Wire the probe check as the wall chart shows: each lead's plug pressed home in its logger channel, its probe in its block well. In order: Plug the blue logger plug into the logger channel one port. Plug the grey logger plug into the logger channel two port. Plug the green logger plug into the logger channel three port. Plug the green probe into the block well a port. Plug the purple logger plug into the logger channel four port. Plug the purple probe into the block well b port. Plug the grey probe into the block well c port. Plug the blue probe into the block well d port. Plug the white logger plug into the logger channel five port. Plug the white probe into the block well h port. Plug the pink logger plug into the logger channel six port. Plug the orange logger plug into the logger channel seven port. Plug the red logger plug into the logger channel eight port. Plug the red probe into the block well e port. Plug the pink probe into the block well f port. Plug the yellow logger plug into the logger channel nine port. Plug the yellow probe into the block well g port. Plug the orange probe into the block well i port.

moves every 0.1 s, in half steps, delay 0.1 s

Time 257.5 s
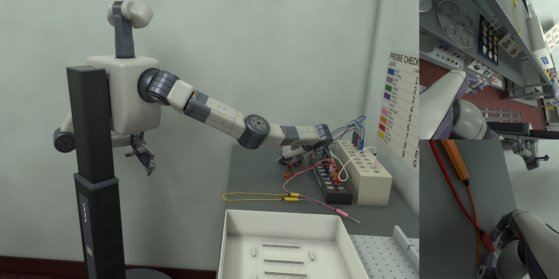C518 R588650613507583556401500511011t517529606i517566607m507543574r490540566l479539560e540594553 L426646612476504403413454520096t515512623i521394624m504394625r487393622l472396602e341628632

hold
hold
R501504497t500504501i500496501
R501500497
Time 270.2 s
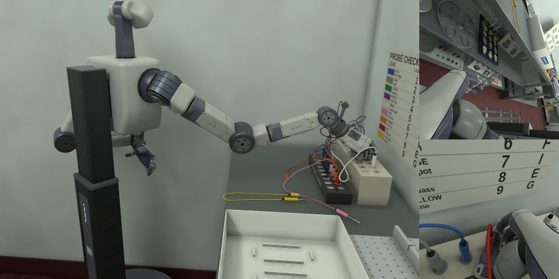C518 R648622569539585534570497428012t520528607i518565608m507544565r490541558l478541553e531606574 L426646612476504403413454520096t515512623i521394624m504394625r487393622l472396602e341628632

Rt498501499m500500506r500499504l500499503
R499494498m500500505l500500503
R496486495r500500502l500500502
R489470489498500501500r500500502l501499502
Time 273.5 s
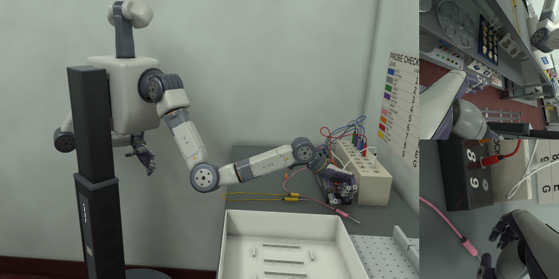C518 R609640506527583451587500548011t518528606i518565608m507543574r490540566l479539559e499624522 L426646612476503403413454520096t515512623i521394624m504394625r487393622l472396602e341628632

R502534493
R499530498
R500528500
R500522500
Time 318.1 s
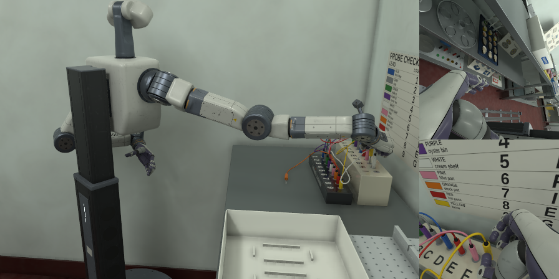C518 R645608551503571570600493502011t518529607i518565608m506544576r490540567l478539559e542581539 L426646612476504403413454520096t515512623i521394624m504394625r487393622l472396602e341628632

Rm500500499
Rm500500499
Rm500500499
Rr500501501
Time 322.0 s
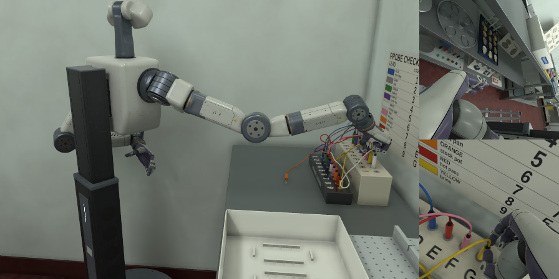C518 R645613549503596528600496501001t518534606i519557608m507543568r490541559l478540555e541587543 L426646612476504403413454520096t515512623i521394624m504394625r487393622l472396602e341628632

R501532504t501511495i501489494r500500501l501500499
hold
Rt502512494i503488494m500500499r500500501
hold
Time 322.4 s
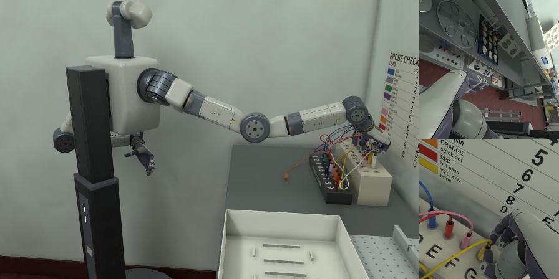C518 R645613550504596527600496501002t517534606i518557607m507544568r490541558l479540554e541587543 L425646612476504403413455520096t515512623i521394624m504394625r487393622l472396602e341628632

Rt501513493i502487493m500500499r499500501l500501499
hold
Rt500514493i498486492m500500499r499501501
Rt501515493i499485491
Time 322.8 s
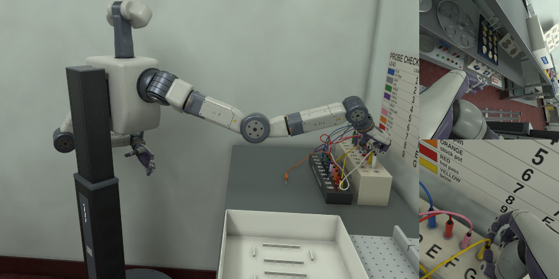C518 R645614550504596527600496501001t518535605i522557608m507544566r490541558l478541553e541588543 L425646612476504403413455520096t515512623i521394624m504394625r487393622l472396602e341628632

R503524501t502514493
R503510501t502507497i501493495m500500502r500499503l501500502
R503500501t501499500i499502499m500500506r500499504l500500503
Rt500494502i498508500m500500506r501497506l501498505
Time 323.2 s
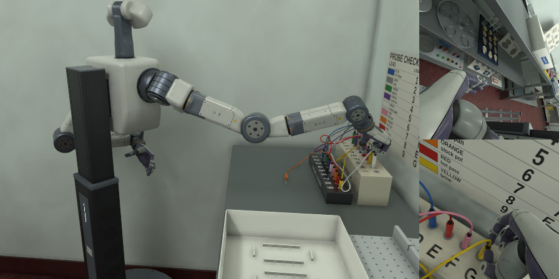C518 R645613550503596527600497502001t517534606i520557608m507544567r490542558l479541554e541587543 L426646612476504403413454520096t515512623i521394624m504394625r487393622l472396602e341628632

Rt500493502i498509500m500500506
Rt500495501r500498505
Ri499502500r499500505l500500502
R502506499t500500499r499500505
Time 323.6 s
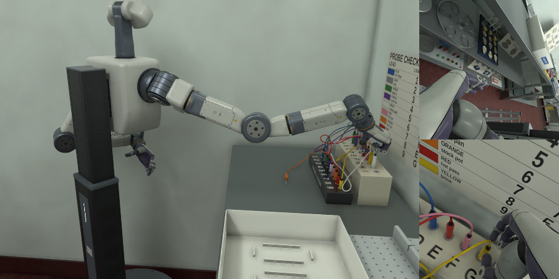C518 R645612550502596527600497502012t517528607i518566607m507544574r491539563l479539558e541587543 L426646612476504403413454520096t515512623i521394624m504394625r487393622l472396602e341628632

Rr500501505
Rr500502505
Rr500503505
hold
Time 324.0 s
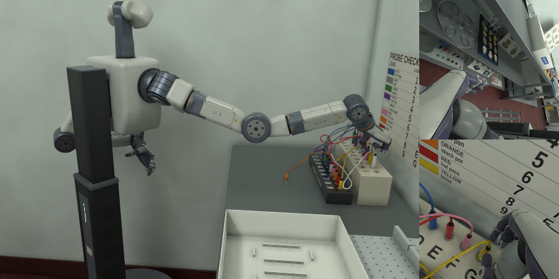C518 R645612550502596527600497502012t517528606i517566608m507544574r490540566l479539560e541587543 L426646612476503403413454520096t515512623i521394624m504394625r487393622l472396602e341628632

hold
Rr499501502
hold
hold
R501496497r500501501
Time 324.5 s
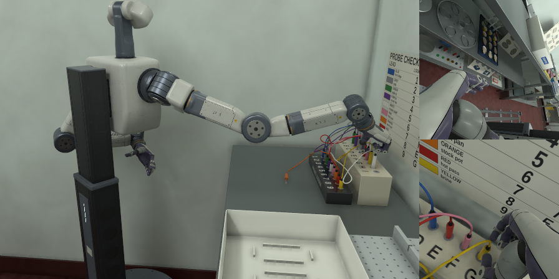C518 R645612550502596527600497502012t517528606i517566608m507544574r490541568l479539560e541587543 L426646612476503403413454520096t515512623i521394624m504394625r487393622l472396602e341628632

R500484496
R494466491
R484450493
R462438496r500500499
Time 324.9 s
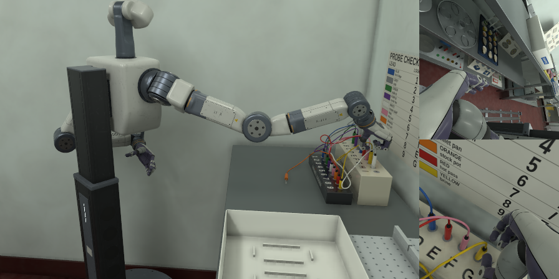C518 R645608549502596527600497502012t517528606i517566608m507544574r490542569l479539560e541586542 L426646612476503403413454520096t515512623i521394624m504394625r487393622l472396602e341628632

R439440503
R414456512496500501500
R399476522490500502500r500499499
R394502537480504504500r500499499
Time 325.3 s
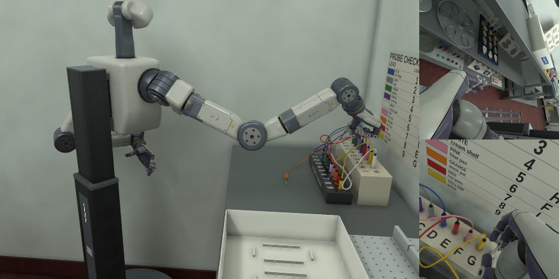C518 R632598549503597526600497501012t517528606i517566608m507544574r490542568l479539560e538593539 L426646612476504403413454520096t515512623i521394624m504394625r487393622l472396602e341628632

R396524547471506507500r500499499
R401548560459510510500r500499499
R405566569450512509500r500499499
R407576575443512509500
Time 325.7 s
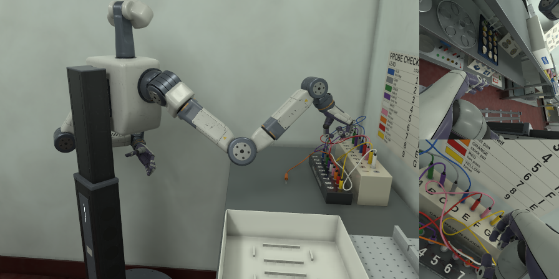C518 R613603557501600505600499496012t517528606i517566608m507544574r490540567l479539560e529606537 L426646612476504403413454520096t515512623i521394624m504394625r487393622l472396602e341628632

R409580574443512509500r500500499
R409582574442514510500
R412580571443514509500
R425572561452512508500e472548571
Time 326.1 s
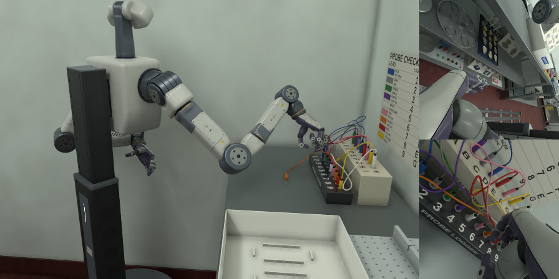C518 R595618570495595468599501487012t517528606i517566608m507544574r490540566l479539560e523614538 L426646612476504403413454520096t515512623i521394624m504394625r487393622l472396602e341628632

R437566553458510508500e450570608
R445562545464508508500e436572615
R451562539468508506500e437556591
R460558531474506504500e445540567
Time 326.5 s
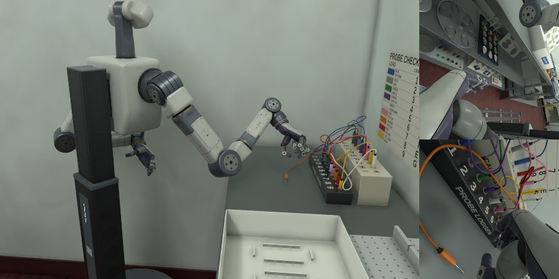C518 R583630578488582445598501481012t517528606i517566608m507544574r490540566l479539560e515625554 L426646612476503403413454520096t515512623i521394624m504394625r487393622l472396602e341628632

R477548518484504502500e459526544
R490532508e472516526
R498518501498500501500
hold
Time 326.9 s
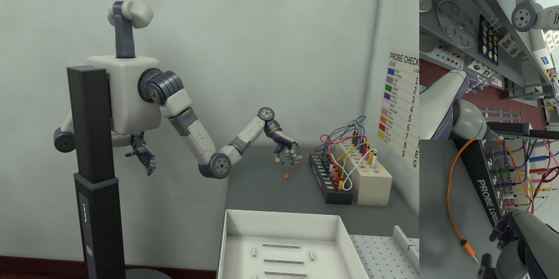C518 R578638581486577437598500478012t517528606i517566608m507544574r490540566l479539560e506631564 L426646612476504403413454520096t515512623i521394624m504394625r487393622l472396602e341628632

hold
hold
R499510496e485508506
R498522490e472516511
R496532484500498500500e462520513
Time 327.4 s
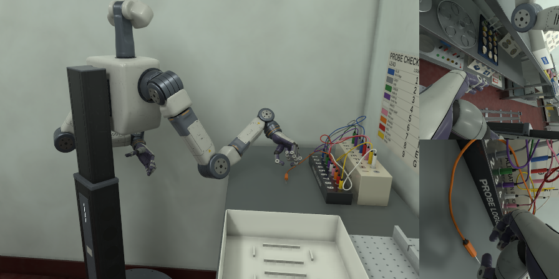C518 R578638581486577437598500478012t517528606i517566608m507544574r490540566l479539560e505631565 L426646612476504403413454520096t515512623i521394624m504394625r487393622l472396602e341628632

R496532484e469516503
R497532488
R500532494
R500528500
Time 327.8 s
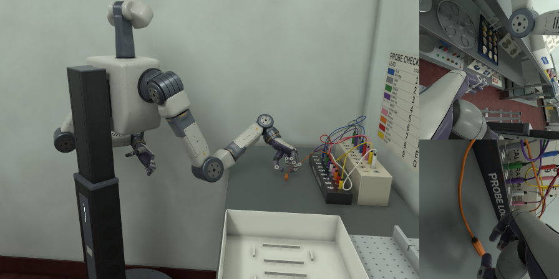C518 R578644578486577437598500479012t517528606i517566608m507544574r490540566l479539560e499634566 L426646612476504403413454520096t515512623i521394624m504394625r487393622l472396602e341628632

R501524502
R501518502
R500514500
R500508500
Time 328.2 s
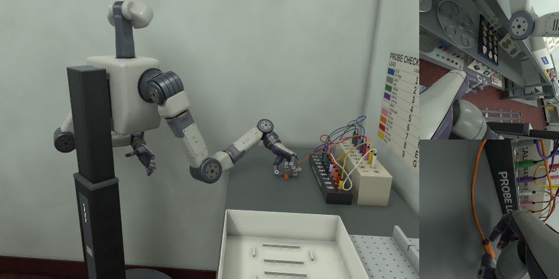C518 R578649578486577437598500479012t517528606i517566608m507544574r490540566l479539560e498635565 L426646612476504403413454520096t515512623i521394624m504394625r487393622l472396602e341628632

hold
Rt501500500
hold
Ri500499501
R500504500t501505501i501496501
R498502501
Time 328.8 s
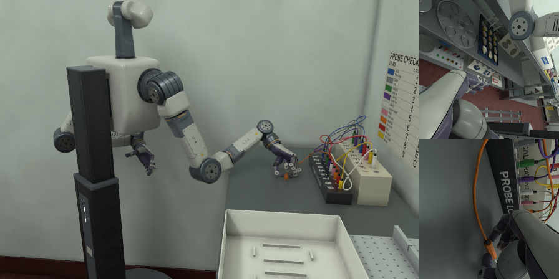C518 R578650578487577437598500479011t517529606i517565607m507544574r490540566l479539560e497635565 L426646612476504403413454520096t515512623i521394624m504394625r487393622l472396602e341628632

R498500501i501495500
Rt500502500i500495500
Ri500495500
Rt500497500i500495500
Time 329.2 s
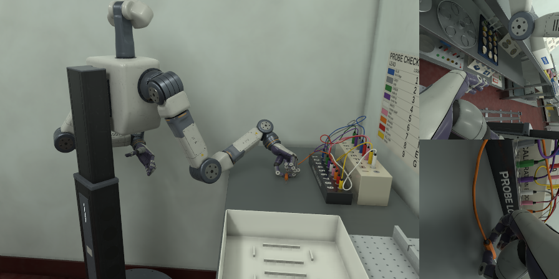C518 R578649578487577437598500479004t517533607i518560608m507544574r490540566l479539560e497635565 L426646612476504403413454520096t515512623i521394624m504394625r487393622l472396602e341628632

Rt501501498i501497498
Rt501510494i502491494m500500498r500500497l500500498
Rt502518490i503486490m500500497
Rt501514493i502488493m500500497r500500497l501500497
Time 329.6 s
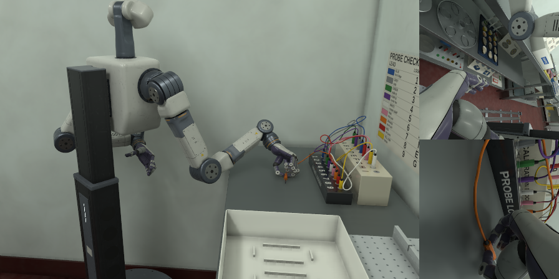C518 R578650578487577437598500479003t518533606i519558607m507544573r490540565l478539559e497635565 L426646612476504403413454520096t515512623i521394624m504394625r487393622l472396602e341628632

Rt501509496i501492496m500500497r500500497l501501497
Rt501508496m500500497
R500506500t502509496i498491495m500500497r500500497l501501498
Rt502509495m500500497r500500497l500500498
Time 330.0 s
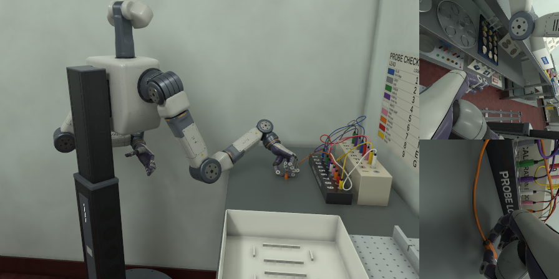C518 R578649578487577437598500479002t517534606i519558607m507544569r490540561l479540555e497635565 L426646612476504403413454520096t515512623i521394624m504394625r487393622l472396602e341628632

Rt502508495i502492495m500500497l500500498
R499498498t502511494i502489494m500500497r500501497l500500498
R500492500t501507496i501493496m500500497l500501498
R500478500m500500497r500501498l500501498
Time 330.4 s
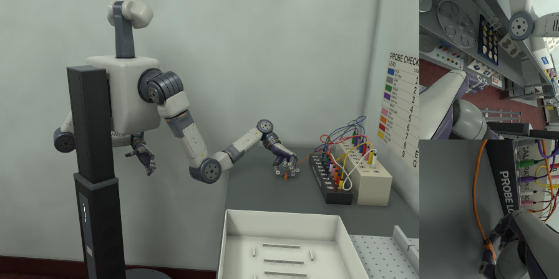C518 R577649578487577437598500479002t518534606i518558607m507544565r490540558l478540553e497635565 L426646612476504403413454520096t515512623i521394624m504394625r487393622l472396602e341628632

R499460498m500501498r500501499
R502436495503502497500r500501499l500501499e512492515
R509412486509504494500e515490528
R519394477516506492500
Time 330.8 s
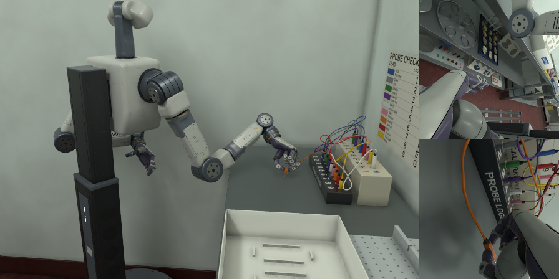C518 R578641577487578438598499479003t518534606i518558607m507545563r490542556l478542551e499634566 L426646612476504403413454520096t515512623i521394624m504394625r487393622l472396602e341628632

R529382469521506488500r499502499e542474531
R536376460526508485500e551466538
R542376454529510482500e558456539
R548382447533512481500e564448548
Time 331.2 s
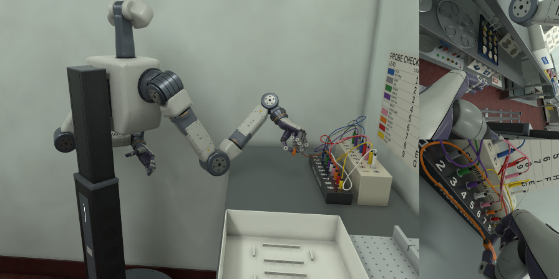C518 R584619572491587451596495474003t518534606i518558607m507545563r490543556l478542551e506630573 L426646612476504403413454520096t515512623i521394624m504394625r487393622l472396602e341628632

R557392441536514477500e566440543
R564406432544514474500e565432550
R573420422549516472500e564428533
R575440417552518469500t500509495i502491495
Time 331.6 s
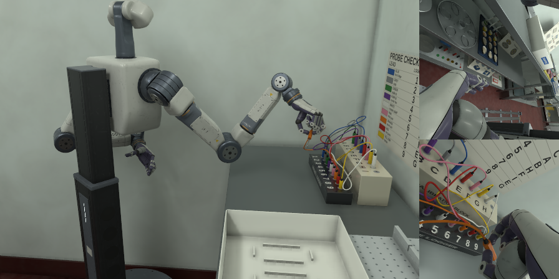C518 R595599561501597477592490463003t518534606i518558607m507545563r489543556l478542551e518619582 L426646612476503403413454520096t515512623i521394624m504394625r487393622l472396602e341628632

R580454413554520468500t500511494i502489494
R582468412555520466500t501513492i503488492
R582478412557520465500t501515491i503486491
R582486412557520465500t502517489i504484489e539456463
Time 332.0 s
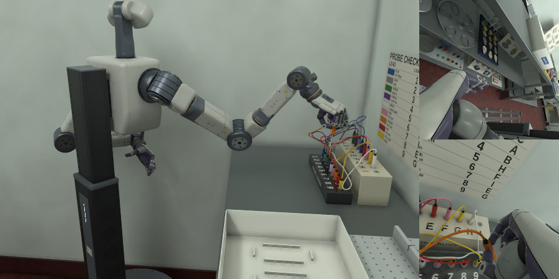C518 R611591546520597511585488448003t518534606i518558607m507545563r489543556l478542551e530606582 L426646612476504403413454520096t515512623i521394624m504394625r487393622l472396602e341628632

R582486412558520467500t502518489i504483489e538456455
R580486415556520467500t502520488i504481488
R575490423552518469500
R563506437543516472500
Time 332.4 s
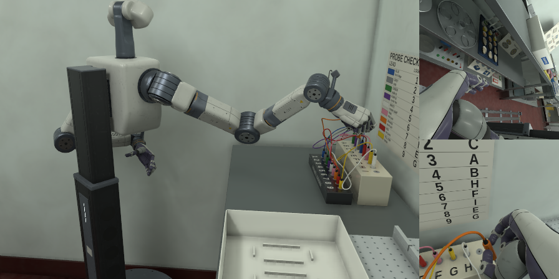C518 R627587532542581542575495434002t518534606i519557608m507545563r489543556l478542551e537597575 L426646612476504403413454520096t515512623i521394624m504394625r487393622l472396602e341628632

R549526455532514479500
R535546474521510488500
R522560489
R511560500
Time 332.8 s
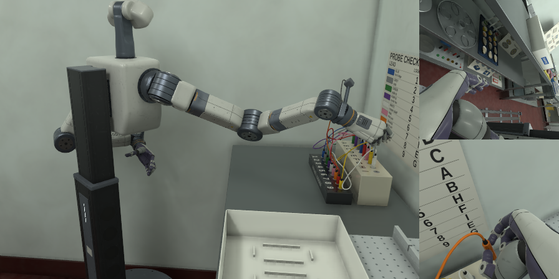C518 R637592524554565553570500429002t518534607i519557608m507545563r489543556l478542551e540593570 L426646612476504403413454520096t515512623i521394624m504394625r487393622l472396602e341628632

R504546505t502519488i504483488
R501526502t501515491i503486491m500500499
R500510500t500510494i502490494r500500499l500500499
Rt500510495i502491495
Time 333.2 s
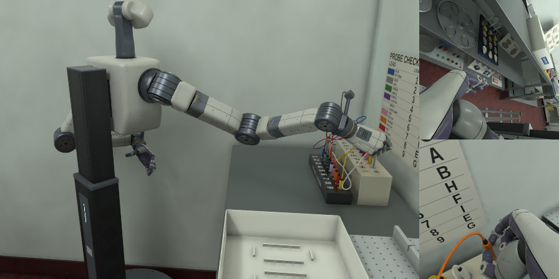C518 R638600524555565553570500428002t518534607i518557608m507545562r489543556l478542551e538597570 L426646612476504403413454520096t515512623i521394624m504394625r487393622l472396602e341628632

hold
Rl501500500
hold
hold
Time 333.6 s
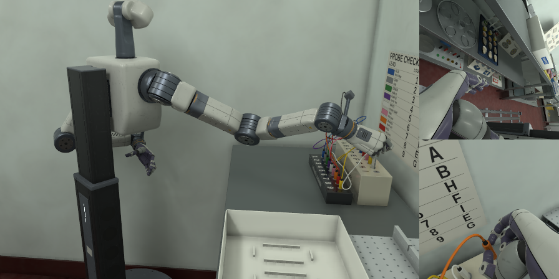C518 R638600524555565553570500428002t517534606i519557608m507545562r490543555l478542550e538597570 L426646612476504403413454520096t515512623i521394624m504394625r487393622l472396602e341628632

R505504507503500497500
R512508515505500496500
R521514526509500494500
R528516534510500494500
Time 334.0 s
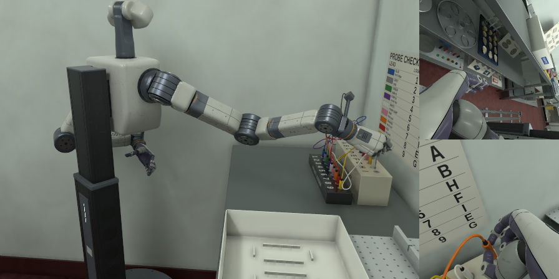C518 R639601526556563554570500428002t517534606i519557608m507545562r490543555l478542550e538597570 L426646612476504403413454520096t515512623i521394624m504394625r487393622l472396602e341628632

R526516533509500494500
R520510522507500495500
R509508512
R503510503502500499500
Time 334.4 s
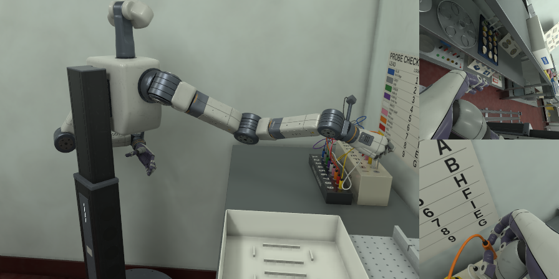C518 R644603532558558558570502428002t517534606i519557608m507545562r490543555l478542550e538597572 L426646612476503403413454520096t515512623i521394624m504394625r487393622l472396602e341628632

R500514500
R500514500
R500512500
R500510500
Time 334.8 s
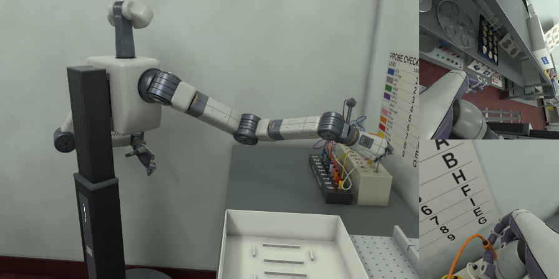C518 R644605532558558558570502428002t517534606i519557608m507545562r490543555l478542550e537598572 L426646612476504403413454520096t515512623i521394624m504394625r487393622l472396602e341628632

R500506500
Rt502509495m500500501r500500501
hold
hold
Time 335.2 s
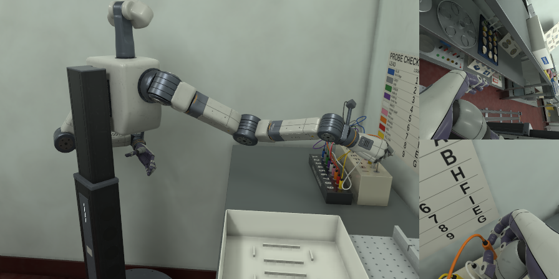C518 R644606532558558558570502428002t517534606i519557608m507545562r490543555l478542550e537598572 L426646612476504403413454520096t515512623i521394624m504394625r487393622l472396602e341628632

R500512500
R499522498499500503500
R498530501
R500528500497500503500
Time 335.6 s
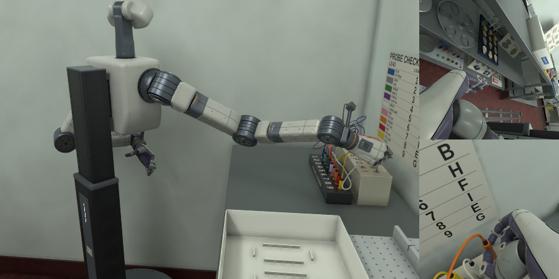C518 R644609532557558558570502428002t517534606i519557608m507545563r490543556l478542550e537599572 L426646612476504403413454520096t515512623i521394624m504394625r487393622l472396602e341628632

R501530502495500504500
R501536502494500507500t502511495i502488493l500500501
R503534501496500506500t502513493i502487491
R501536502t501516492i502485490
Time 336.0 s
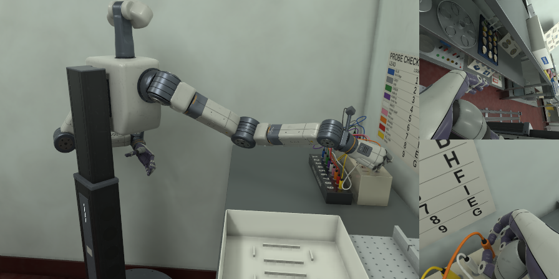C518 R643613532556561556569502428002t519534606i521557608m507545563r490543556l478542551e536601572 L426646612476504403413454520096t515512623i521394624m504394625r487393622l472396602e341628632

R503534501498498505500t501518490i501484489
R503532503t500520489i502482488
Rt501521488
hold
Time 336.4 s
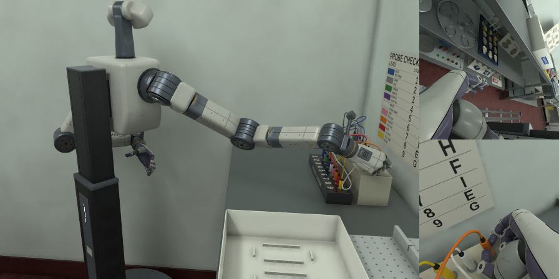C518 R644618531555563555570502428002t520534607i519557607m507545563r490543556l478542551e535602571 L426646612476504403413454520096t515512623i521394624m504394625r487393622l472396602e341628632

R501508502500500500500
hold
hold
R501510504
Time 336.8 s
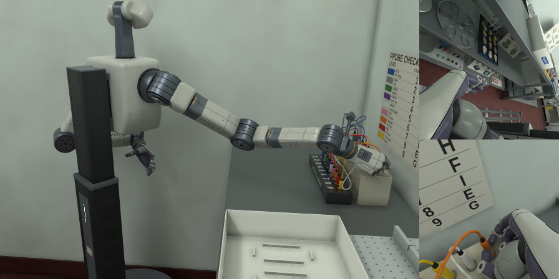C518 R644618531555563555570502428002t520534607i519557607m507545563r490543556l478542551e535602571 L426646612476504403413454520096t515512623i521394624m504394625r487393622l472396602e341628632

R501514504
hold
hold
R501510504
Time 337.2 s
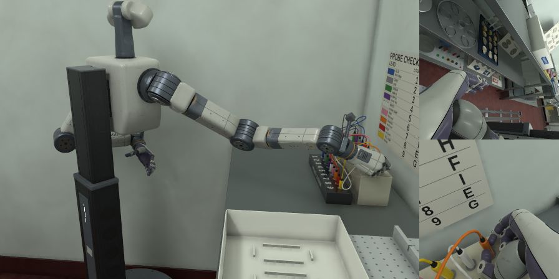C518 R644619531555563555570502428002t520534607i519557607m507545563r490543556l478542551e535603571 L426646612476504403413454520096t515512623i521394624m504394625r487393622l472396602e341628632

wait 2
R501504504t500511494i502490495
R501500504t500499500i500499500
Rt500498500i500502500
R501498504t500495500i499504500
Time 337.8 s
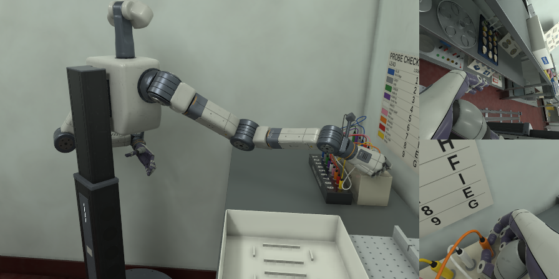C518 R643619531555563555570502428003t520533607i519557608m507545563r490543556l478542551e535603571 L426646612476504403413454520096t515512623i521394624m504394625r487393622l472396602e341628632

Rt499493500i498508500m500499503r500499502l500499501
Rt498495500i498508500m500499507r500500504l501498504
Rt498499500i499505500m500498507r500499504l500499503
R501500497i500501500m500500506l501498505
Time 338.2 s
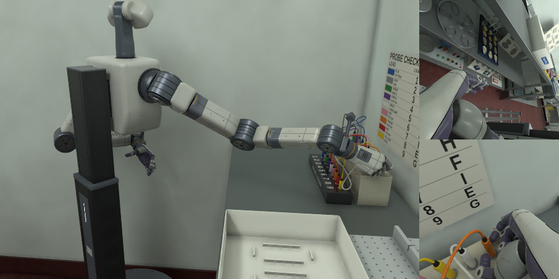C518 R644619532555563555570502428013t519527607i517565608m507544568r490543559l478541553e535602571 L426646612476503403413454520096t515512623i521394624m504394625r487393622l472396602e341628632

Rm500500505r500497504l500500503
Rt499501500r500498504
Rr500499504l500500502
Rr500500502
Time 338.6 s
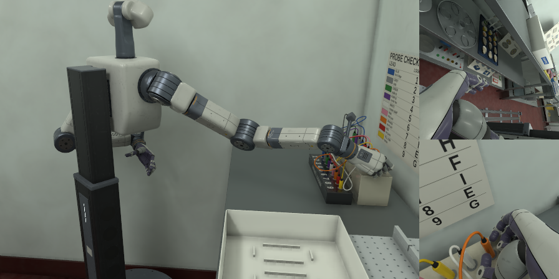C518 R644619532555563555570502428011t518528607i518565608m507543574r490540563l478540557e535602571 L426646612476504403413454520096t515512623i521394624m504394625r487393622l472396602e341628632

Rr500500502
Rl501500501
hold
hold
R494494496t499495500i499504500l500499501
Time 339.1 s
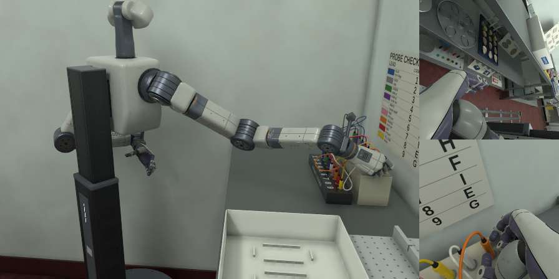C518 R644619532555563555570502428011t517529607i518565608m507543574r490540566l479540559e535602571 L426646612476504403413454520096t515512623i521394624m504394625r487393622l472396602e341628632

R488484492
R476472483t500496500
R463462478
R444456472
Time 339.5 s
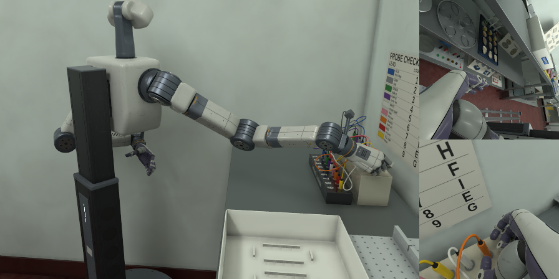C518 R641615530555563555570502428017t517524607i517569608m507543574r490540566l478539560e535602571 L426646612476504403413454520096t515512623i521394624m504394625r487393622l472396602e341628632

R424452472
R404454473e486516518
R391458478
R383464481
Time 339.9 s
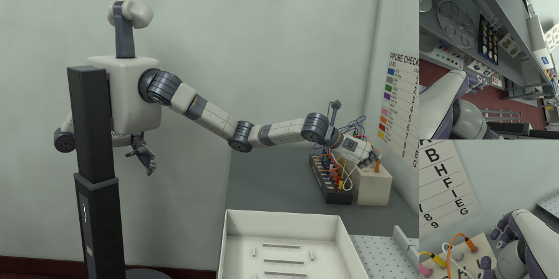C518 R626606524555563555569502428018t517524607i517569608m507543574r490540566l478539560e533605573 L426646612476504403413454520096t515512623i521394624m504394625r487393622l472396602e341628632

R381466482
R381466482
R383468481
R395472483
